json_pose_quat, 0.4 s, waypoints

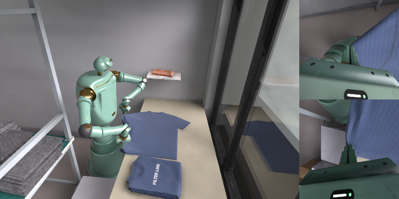R 351 -270 846, -23 9 -97, 79 60 -13, 2. L 157 202 852, -28 24 -93, 95 -9 -31, 2. Base. Camera 892 -1265 1877, -26 85 -47, 96 29 1
{"right": {"position": [0.351, -0.270, 0.846], "rotation": [0.123, -0.449, -0.885, 0.014], "gripper": 0.002}, "left": {"position": [0.157, 0.202, 0.852], "rotation": [0.188, -0.739, -0.647, 0.026], "gripper": 0.002}, "base": [0.000, 0.000, 0.000]}

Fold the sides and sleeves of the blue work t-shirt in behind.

{"right": {"position": [0.357, -0.269, 0.857], "rotation": [0.132, -0.451, -0.882, 0.028], "gripper": 0.000}, "left": {"position": [0.175, 0.204, 0.891], "gripper": 0.004}, "base": [0.000, 0.000, -0.001]}
